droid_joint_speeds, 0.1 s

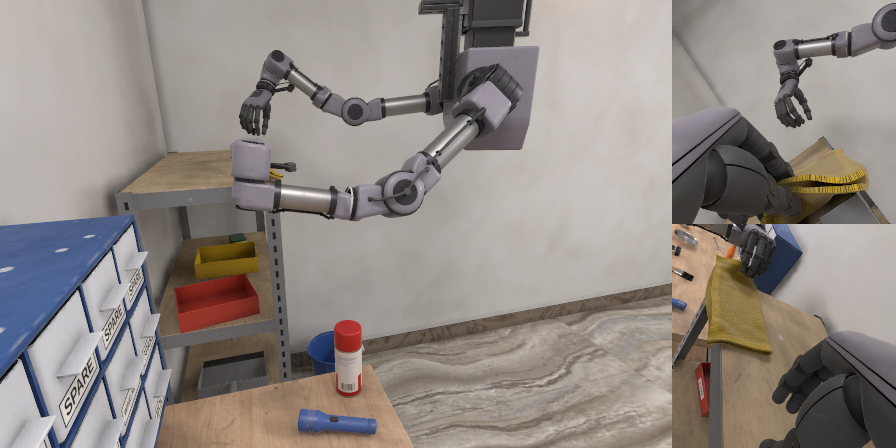R joints 77 -6 51 35 -105 -54, 697 -98 1402, 8 3 -100, 26 96 5, 32, tips 15 23 125, 23 70 125, 5 71 125, -13 71 122, -33 71 109. L joints 42 28 55 -77 88 101, 609 260 1329, 24 -68 -69, -23 65 -73, 0, tips 14 -41 126, 21 -58 127, 5 -56 127, -11 -45 121, -28 -49 110. Torso joints 680. Base. Camera 325 1169 1492, 9 -95 -31, -100 -9 -2

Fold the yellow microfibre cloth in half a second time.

[-0.02, 0.00, 0.03, 0.00, -0.01, 0.01, 0.66, 0.000, 0.000, 0.000, 0.000, 0.000, 0.000, 0.000, 0.000, 0.000, 0.000, 0.000, 0.000, 0.000, 0.000, 0.000, 0.34, -0.14, 0.21, -0.79, 0.19, 0.51, 1.00, 0.000, 0.000, 0.000, 0.000, 0.000, 0.000, 0.000, 0.000, 0.000, 0.000, 0.000, 0.000, 0.000, 0.000, 0.000, 0.000, 0.000, 0.000, 0.00]
